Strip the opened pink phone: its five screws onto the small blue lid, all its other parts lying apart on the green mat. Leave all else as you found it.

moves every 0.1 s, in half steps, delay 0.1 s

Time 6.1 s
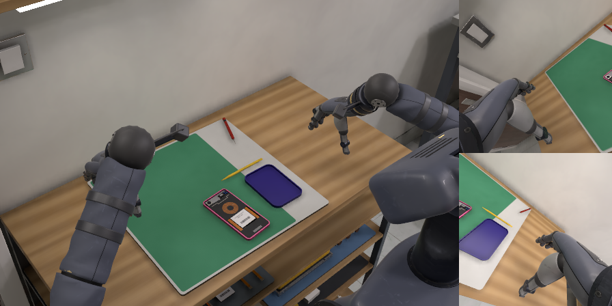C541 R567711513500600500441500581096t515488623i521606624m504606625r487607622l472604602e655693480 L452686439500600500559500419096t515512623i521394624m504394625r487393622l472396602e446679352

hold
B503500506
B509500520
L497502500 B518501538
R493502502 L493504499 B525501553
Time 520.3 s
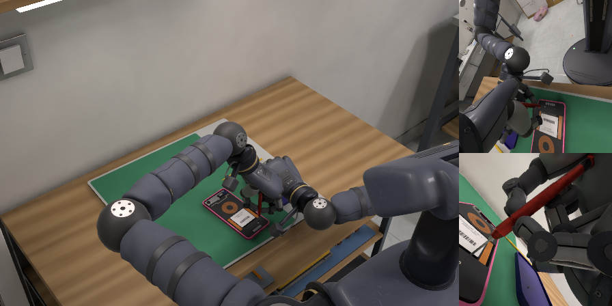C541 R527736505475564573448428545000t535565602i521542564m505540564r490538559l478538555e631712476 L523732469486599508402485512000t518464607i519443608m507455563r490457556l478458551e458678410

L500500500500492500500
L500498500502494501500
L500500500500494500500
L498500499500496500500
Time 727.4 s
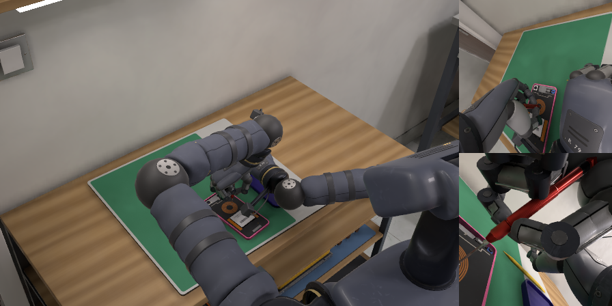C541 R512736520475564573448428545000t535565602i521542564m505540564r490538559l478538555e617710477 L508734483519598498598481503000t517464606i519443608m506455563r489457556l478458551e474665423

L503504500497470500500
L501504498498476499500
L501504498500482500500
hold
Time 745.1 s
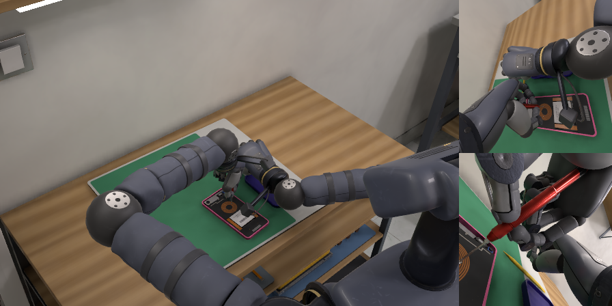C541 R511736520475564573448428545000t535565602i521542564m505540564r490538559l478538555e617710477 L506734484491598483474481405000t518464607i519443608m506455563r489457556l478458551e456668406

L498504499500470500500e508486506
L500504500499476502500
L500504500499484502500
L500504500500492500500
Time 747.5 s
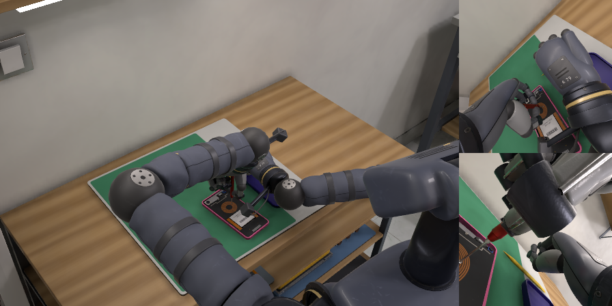C541 R512736520475564573448428545000t535565602i521542564m505540564r490538559l478538555e617710477 L507734483509598483567481428000t518464606i519443608m506455563r489457556l478458551e465663415

L501504498500468500500
L501504498500468500500
L501504498498468499500
L500504500498468499500
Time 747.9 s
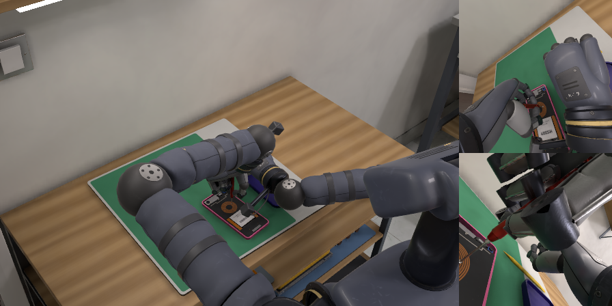C541 R512736520475564573448428545000t535565602i521542564m505540564r490538559l478538555e617710477 L507734483513598487582482445000t518464606i519443608m506455563r489457556l478458551e468663417

L501504498499468502500
L501504498499468502500
L500504500500468500500
L501504498498470499500
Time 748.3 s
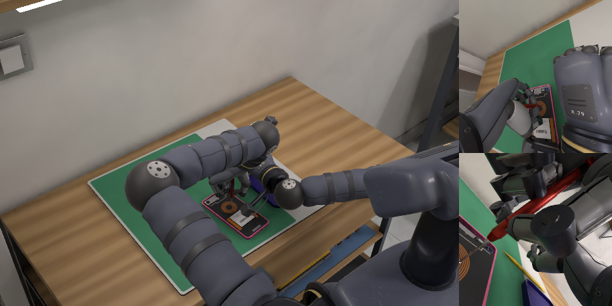C541 R512736520475564573448428545000t535565602i521542564m505540564r490538559l478538555e617710477 L507734483516598490592482466000t518464606i519443608m506455563r489457556l478458551e471664420

L501504498498468499500e515502513
L501504498500468500500
L502504501500468500500
L500504500500468500500
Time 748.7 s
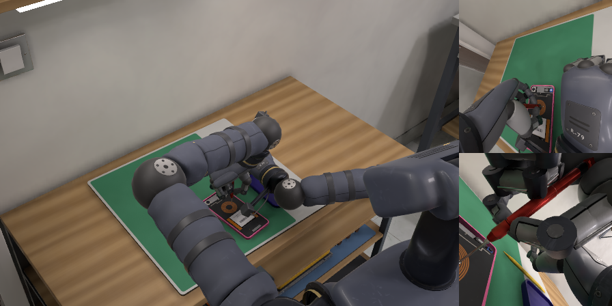C541 R512736520475564573448428545000t535565602i521542564m505540564r490538559l478538555e617710477 L507734483518598494598481489000t518464606i519443608m506455563r489457556l478458551e473664422

L500504500500468500500
L500504500500468500500
L501504498500470500500
L501504498498476499500
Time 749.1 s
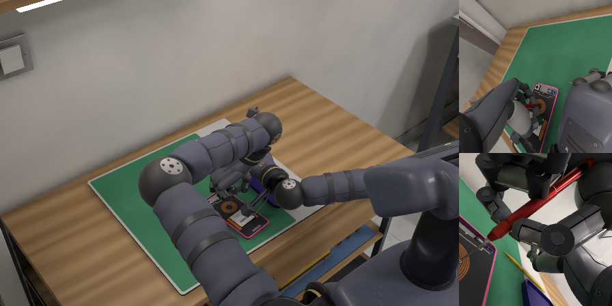C541 R512736520475564573448428545000t535565602i521542564m505540564r490538559l478538555e617710477 L507734483519598498597481512000t518464606i519443608m506455563r489457556l478458551e476666424

L500504500498482499500
Le507494504
hold
hold
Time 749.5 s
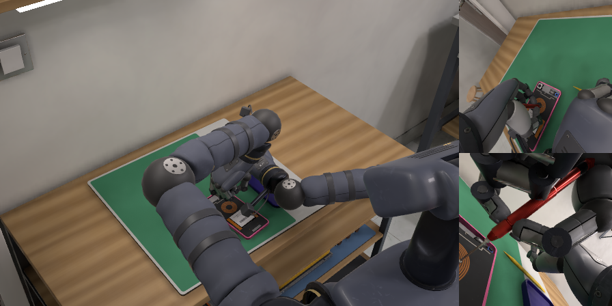C541 R511736520475564573448428545000t535565602i521542564m505540564r490538559l478538555e617710477 L508734483520598501595481525000t518464606i519443608m506455563r489457556l478458551e477666425

hold
hold
hold
hold
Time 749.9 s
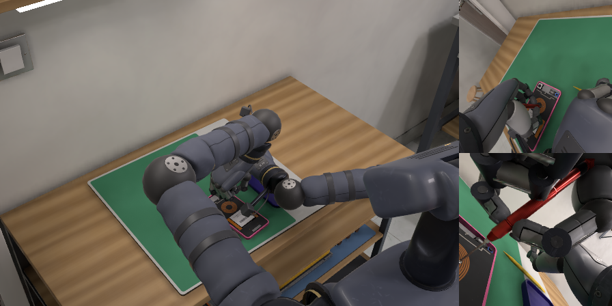C541 R511736520475564573448428545000t535565602i521542564m505540564r490538559l478538555e617710477 L508734483520598501595481525000t518464606i519443608m506455563r489457556l478458551e477665425

L500500500
L500496500499502502500
L499494502499514502500
L500492503500530500500
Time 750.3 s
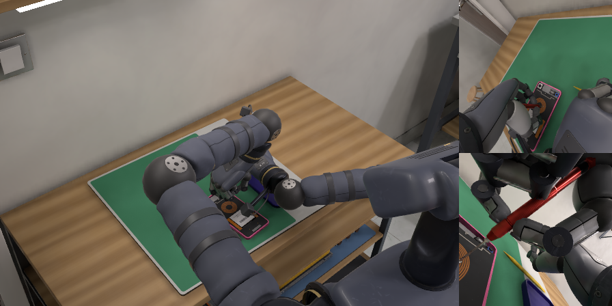C541 R511736520475564573448428545000t535565602i521542564m505540564r490538559l478538555e617710477 L508733483519598500595481525000t518464606i519443608m506455563r489457556l478458551e478665425

L499494502500552500500
L499494502500570500500
L499496502500584500500
L499498502500594500500e460486464
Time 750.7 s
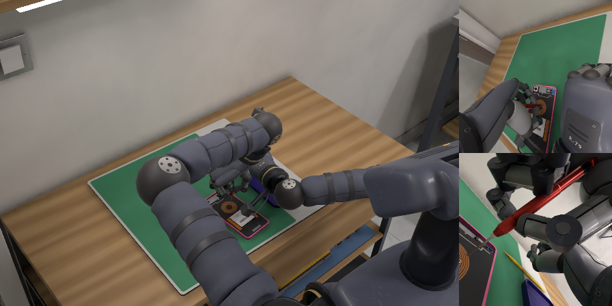C541 R511736520475564573448428545000t535565602i521542564m505540564r490538559l478538555e617710477 L507732483518598493598481489000t518464606i519443608m506455563r489457556l478458551e474664422

L500500500500598500500
L502500501500598500500
L502500501501598498500e458506460
L499500502501598498500
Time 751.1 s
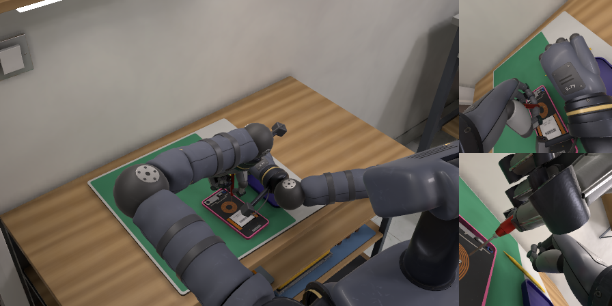C541 R511736520475564573448428545000t535565602i521542564m505540564r490538559l478538555e617710477 L507732483507598482559481421000t518464606i519443608m506455563r489457556l478458551e463663413

L500500500500598500500
L502500501500598500500e472518471
L502500501500596500500
L502500501500594500500
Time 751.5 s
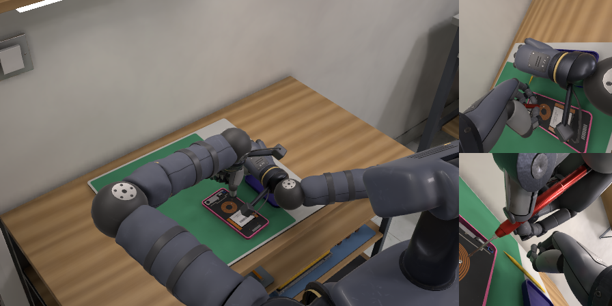C541 R511736520475564573448428545000t535565602i521542564m505540564r490538559l478538555e617710477 L507732483495598481499481402000t518464606i519443608m506455563r489457556l478458551e458666407

L502500501501594498500
L500500500501594498500
L501500498500596500500e507530514
L503502500500598500500
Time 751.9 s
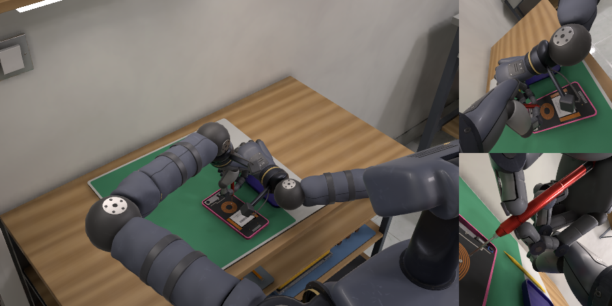C541 R511736520475564573448428545000t535565602i521542564m505540564r490538559l478538555e617710477 L506732484484598489435482426000t518464606i519443608m506455563r489457556l478458551e455672406

L503502500500590500500
L501502498500576500500
L501502498502558501500e521506525
L501502498502540501500
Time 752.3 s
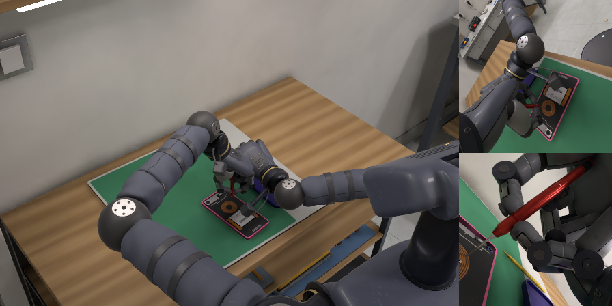C541 R511736520475564573448428545000t535565602i521542564m505540564r490538559l478538555e617710477 L507733484481598501404482481000t518464606i519443608m506455563r489457556l478458551e459678411

L500500500500520500500
L500500500500504500500
L497502500500494500500t501492496i501506496
L498502499500490500500
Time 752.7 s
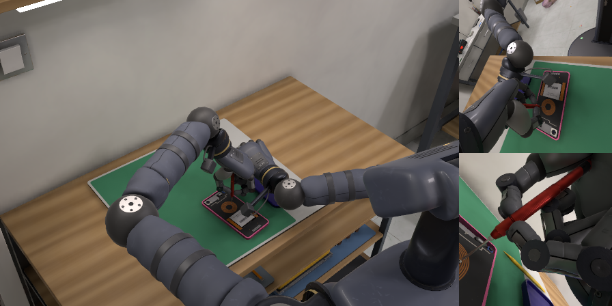C541 R511736520475564573448428545000t535565602i521542564m505540564r490538559l478538555e617710477 L507733484482598505402482499000t518464606i519443608m506455563r489457556l478458551e461679413

L500502500500488500500
L500500500500486500500
L500500500500486500500
L500500500500488500500
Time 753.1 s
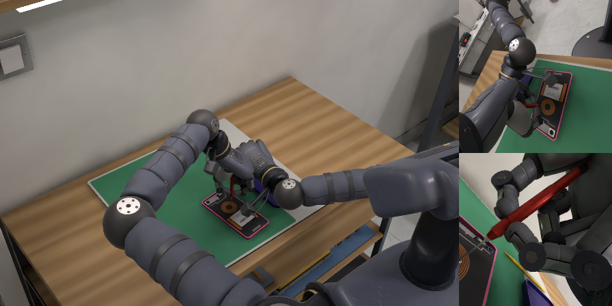C541 R511736520475564573448428545000t535565602i521542564m505540564r490538559l478538555e617710477 L507733484481598503402482490000t518464607i519443608m506455563r489457556l478458551e460679412

L500502500500488500500
L500502500500488500500
hold
hold
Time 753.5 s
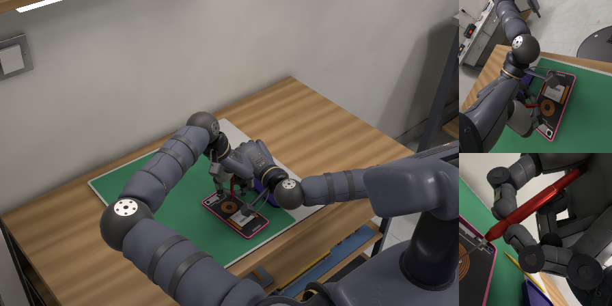C541 R511736520475564573448428545000t535565602i521542564m505540564r490538559l478538555e617710477 L507734484481598501404482481000t519464607i519443608m506455563r489457556l478458551e459679411

hold
L500496500
L500494500
L501496498502512501500
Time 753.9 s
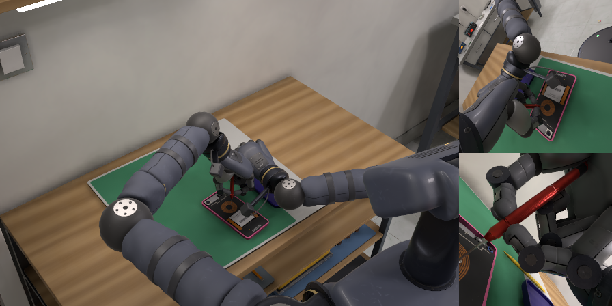C541 R511736520475564573448428545000t535565602i521542564m505540564r490538559l478538555e617710477 L507734484481598501404482481000t519464607i519443608m506455563r489457556l478458551e459678411

L501498498502524501500
L501500498502526501500
L500500500500522500500
hold
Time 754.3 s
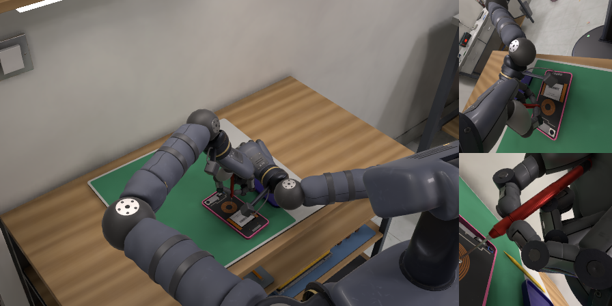C541 R511736520475564573448428545000t535565602i521542564m505540564r490538559l478538555e617710477 L507733484481598505402481493000t519464607i519443608m506455563r489457556l478458551e460679412

L501500498500500500500
L500500500500494500500e497492495
L500500500500490500500
L500502500500488500500
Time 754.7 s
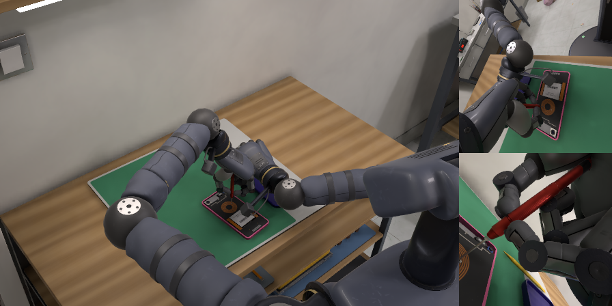C541 R511736520475564573448428545000t535565602i521542564m505540564r490538559l478538555e617710477 L507733484481598505402481497000t519464607i519443608m506455563r489457556l478458551e461679413

L500502500500488500500
L500502500500488500500
L500500500500486500500
L500500500500486500500
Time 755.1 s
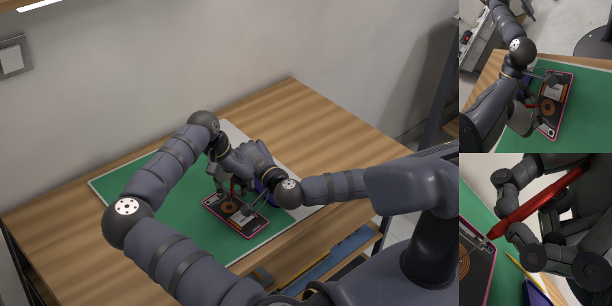C541 R511736520475564573448428545000t535565602i521542564m505540564r490538559l478538555e617710477 L507734484481598503402481488000t519464607i519443608m506455563r489457556l478458551e460678412

L500500500500490500500
hold
L500500500500498500500
hold
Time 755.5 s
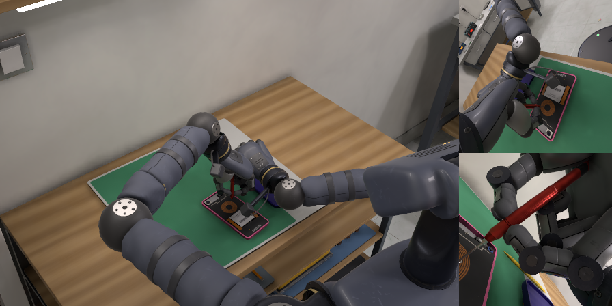C541 R511736520475564573448428545000t535565602i521542564m505540564r490538559l478538555e617710477 L507734484481598502404482481000t519464607i519443608m506455563r489457556l478458551e459678411

hold
hold
L500496500
L500494500500502500500
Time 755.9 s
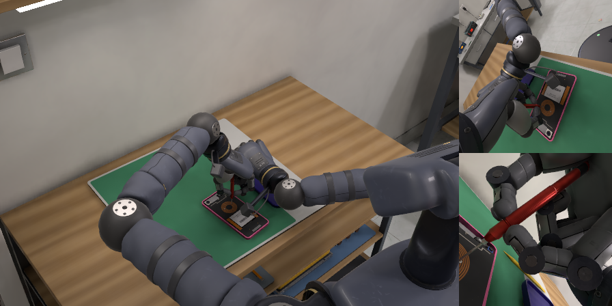C541 R511736520475564573448428545000t535565602i521542564m505540564r490538559l478538555e617710477 L507734484481598502404482480000t519464607i519443608m506455563r489457556l478458551e459678411

L500496500502512501500
L501498498502524501500
L501498498500526500500
L500500500500522500500
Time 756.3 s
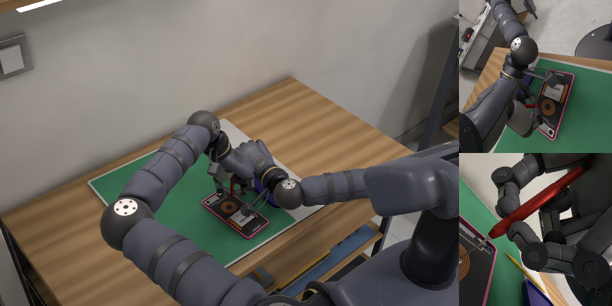C541 R511736520475564573448428545000t535565602i521542564m505540564r490538559l478538555e617710477 L507733484480598504402481489000t519464607i519443608m506455563r489457556l478458551e460679412

hold
L501500498500500500500
L501500498500494500500
L500502500500490500500
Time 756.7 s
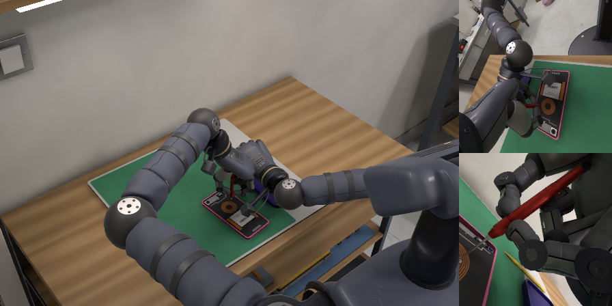C541 R511736520475564573448428545000t535565602i521542564m505540564r490538559l478538555e617710477 L507733484481598506402481498000t519464607i519443608m506455563r489457556l478458551e461679413

L500502500500488500500e497492495
L500500500500488500500
L500500500500488500500
L500500500500486500500
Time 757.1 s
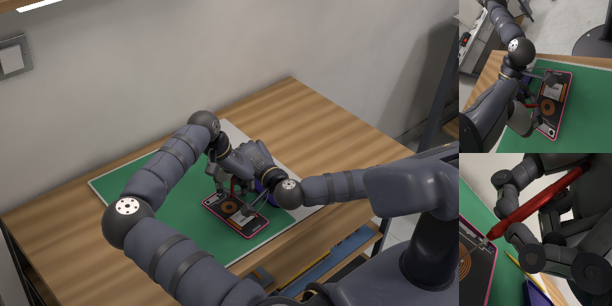C541 R511736520475564573448428545000t535565602i521542564m505540564r490538559l478538555e617710477 L507734484481598504402481490000t519464607i519443608m506455563r489457556l478458551e460678412

L500502500500488500500
L500502500500490500500
Lt499492496i500505498
L500500500500498500500
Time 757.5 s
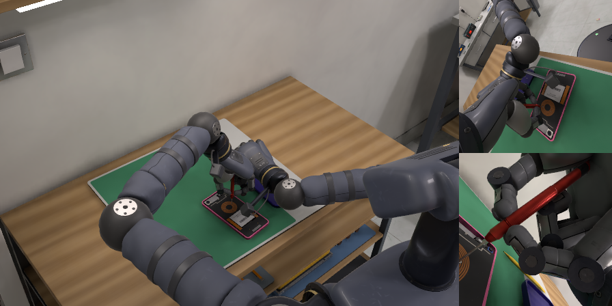C541 R511736520475564573448428545000t535565602i521542564m505540564r490538559l478538555e617710477 L507734484480598503404481481000t519464607i519443608m506455563r489457556l478458551e459678411

hold
hold
L500498500t500494497i501504499
L500496500500502500500
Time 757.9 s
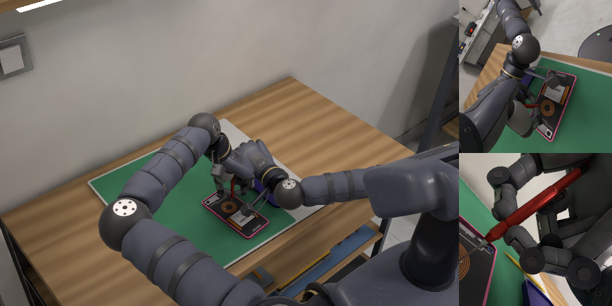C541 R511736520475564573448428545000t535565602i521542564m505540564r490538559l478538555e617710477 L507734484480598502404481480000t518464607i518443608m506455563r489457556l478458551e459678411

L500494500501512498500
L500496500501522498500i500504498
L500498500500526500500
L502500501500524500500
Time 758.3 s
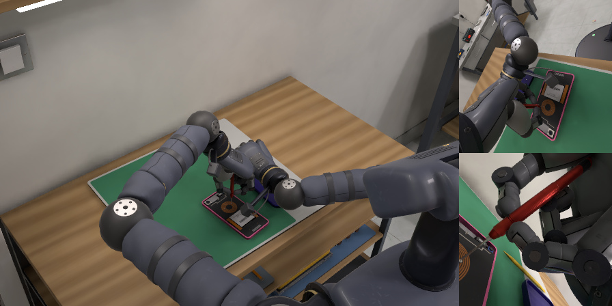C541 R511736520475564573448428545000t535565602i521542564m505540564r490538559l478538555e617710477 L507733484481598504402482488000t518464607i519443608m506455563r489457556l478458551e460679411

L502500501500512500500
L501500498500500500500
L498500499500492500500
L498502499500490500500
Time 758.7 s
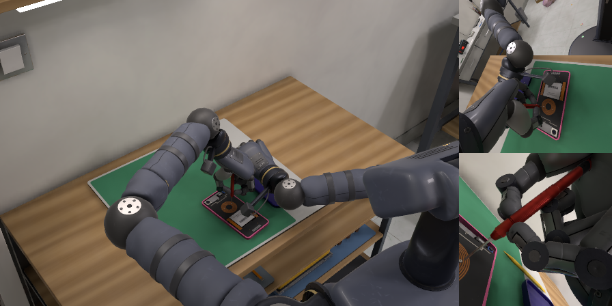C541 R511736520475564573448428545000t535565602i521542564m505540564r490538559l478538555e617710477 L507733484482598506402482498000t518464607i518443608m506455563r489457556l478458551e461679413

L500502500500488500500
L502502501500488500500e495492493
L500500500500488500500
L500500500500486500500
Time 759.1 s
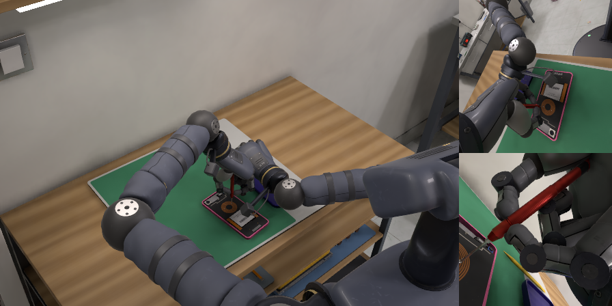C541 R511736520475564573448428545000t535565602i521542564m505540564r490538559l478538555e617710477 L507733484481598505402482490000t518464607i518443608m506455563r489457556l478458551e460679412

L498502499500488500500
L500502500500490500500
hold
Lt500493496
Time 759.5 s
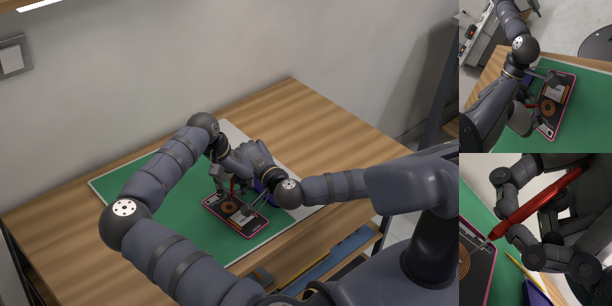C541 R511736520475564573448428545000t535565602i521542564m505540564r490538559l478538555e617710476 L507733484481598503403482481000t518464607i518443608m506455563r489457556l478458551e459678411

Lt500492496i501505497
Li501506497
hold
hold
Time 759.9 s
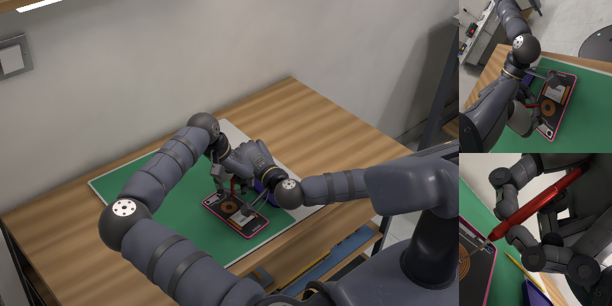C541 R511736520475564573448428545000t535565602i521542564m505540564r490538559l478538555e617710476 L507734484481598503404482481000t518464607i518443608m506455563r489457556l478458551e459678411

hold
L500502500500494500500
L500502500500488500500
L498504499500484500500
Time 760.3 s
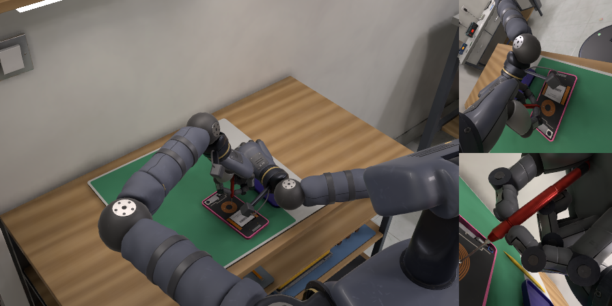C541 R511736520475564573448428545000t535565602i521542564m505540564r490538559l478538555e617710476 L507734484481598503404482479000t518464607i518443608m506455563r489457556l478458551e459678410

L498504499500480500500
L497504500500476500500
L497504500500470500500
L497504500499468502500e493484489
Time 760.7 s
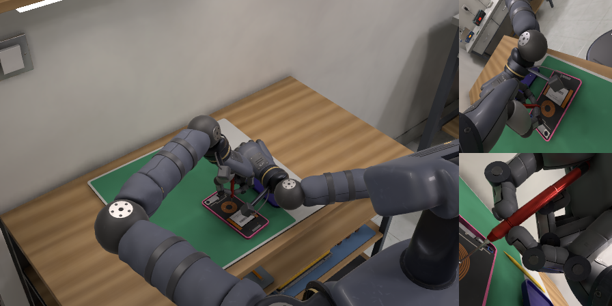C541 R512736520475564573448428545000t535565602i521542564m505540564r490538559l478538555e617710476 L507734484481598500408482465000t518464607i518443608m506455563r489457556l478458551e457677409

L497504500499468502500
L497504500500468500500
L497504500500468500500
L497504500500468500500
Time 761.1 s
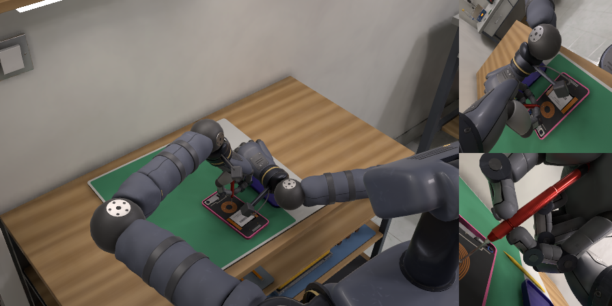C541 R512736520475564573448428545000t535565602i521542564m505540564r490538559l478538555e617710477 L507734484481598495419482445000t518464607i518443608m506455563r489457556l478458551e456675407

L497504500500470500500
L498504499500470500500
L498504499500468500500
L498504499500468500500e500482497
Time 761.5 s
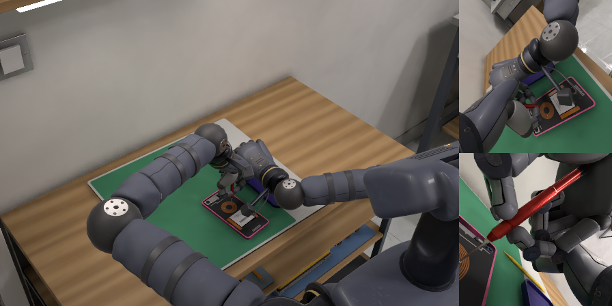C541 R512736520475564573448428545000t535565602i521542564m505540564r490538559l478538555e617710477 L507734484483598491434482428000t518464607i518443608m506455563r489457556l478458551e455673406

L498504499500468500500
L498504499499468502500
L498504499499468502500
L498504499500468500500
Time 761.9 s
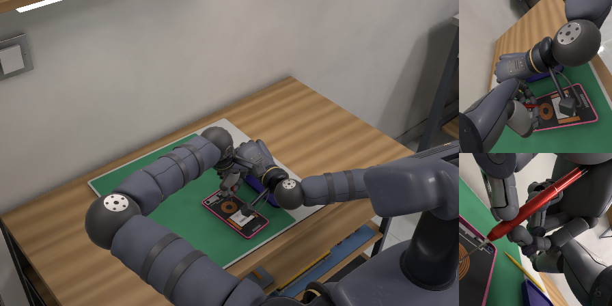C541 R512736520475564573448428545000t535565602i521542564m505540564r490538559l478538555e617710477 L506734484486598487453482414000t518464607i518443608m506455563r489457556l478458551e456669405

L498504499500470500500
L498504499500470500500
L498504499499468502500
L498504499499468502500
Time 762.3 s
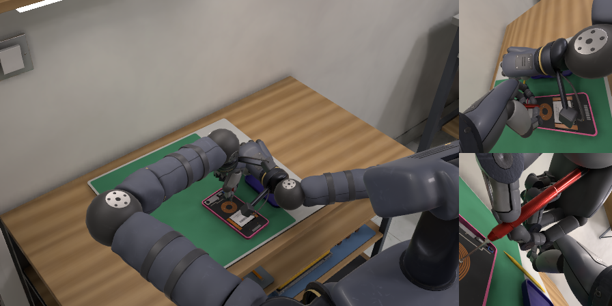C541 R512736520475564573448428545000t535565602i521542564m505540564r490538559l478538555e617710477 L506734484489598484474482405000t518464607i518443608m506455563r489457556l478458551e456668406

L498504499500470500500e508486506
L498504499500476500500
L500504500500482500500
hold
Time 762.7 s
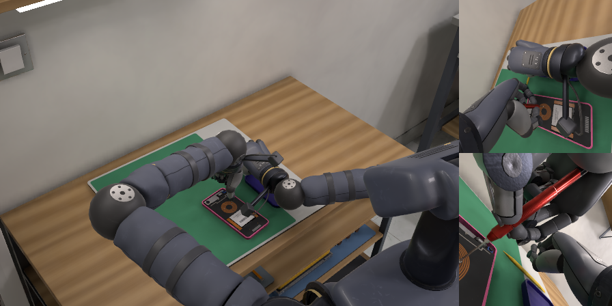C541 R512736520475564573448428545000t535565602i521542564m505540564r490538559l478538555e617710477 L506734484493598482494482402000t518464607i518443608m506455563r489457556l478458551e458665407

hold
hold
hold
L498504499499494502500
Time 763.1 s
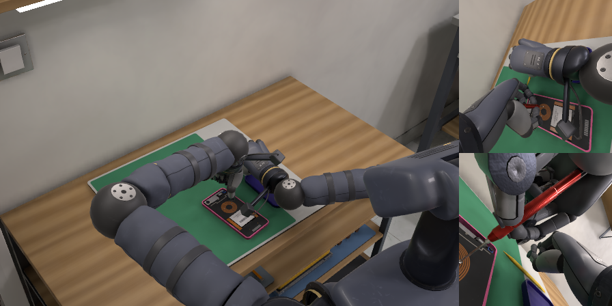C541 R511736520475564573448428545000t535565602i521542564m505540564r490538559l478538555e617710477 L506734484493598482498482402000t518464607i519444608m506455563r489457556l478458551e458665407

L498504499499490502500
L501504498500484500500
L500504497500478500500
L498504499500474500500
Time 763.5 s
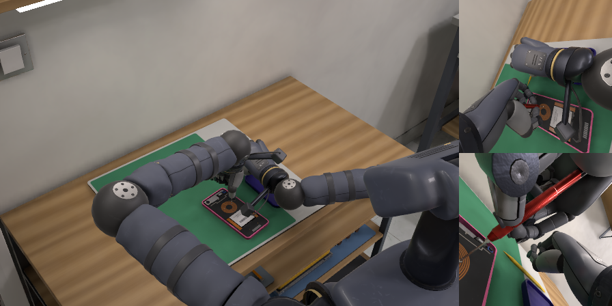C541 R512736520475564573448428545000t535565602i521542564m505540564r490538559l478538555e617710477 L507734483494598482505482402000t518464607i518444608m506455563r489457556l478458551e459665408

L498504499500470500500
L501504498498468499500
L500504500497468500500
L498504499499468502500
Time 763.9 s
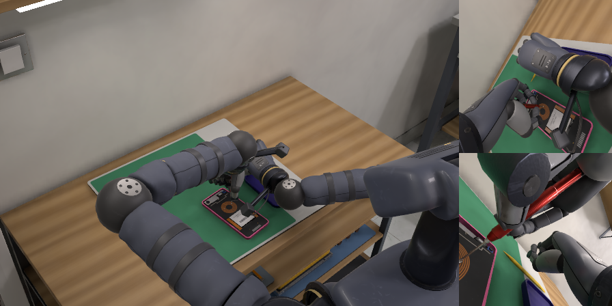C541 R512736520475564573448428545000t535565602i521542564m505540564r490538559l478538555e617710477 L507734483499598481526482405000t518464607i518443608m506455563r489457556l478458551e460664410

L500504497500468500500e512490510
L500504497500468500500
L501504498500468500500
L501504498499468502500
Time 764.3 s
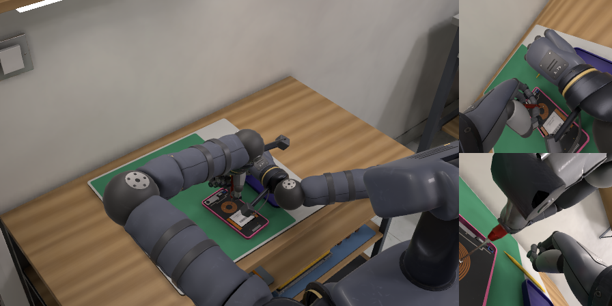C541 R512736520475564573448428545000t535565602i521542564m505540564r490538559l478538555e617710477 L507734483503598481548482414000t518464607i518443608m506455563r489457556l478458551e463663412

L498504499499468502500
L500504500498468499500
L501504498498468499500
L500504497500468500500
